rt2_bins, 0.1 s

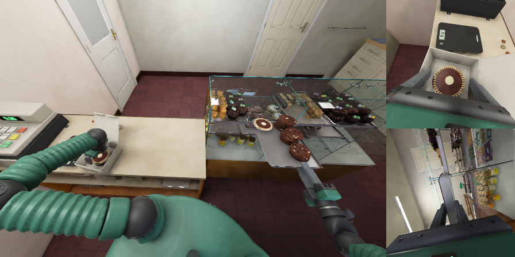R 504 -319 1155, 92 38 -12, -11 -5 -99, 25. L 189 690 1031, -12 54 -83, 98 21 0, 110. Base. Head 25 52. Camera 102 32 1712, 56 26 -79, 42 -91 0

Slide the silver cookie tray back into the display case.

0 128 128 128 128 128 128 255 128 129 144 128 128 128 0 128 128 128 128 128
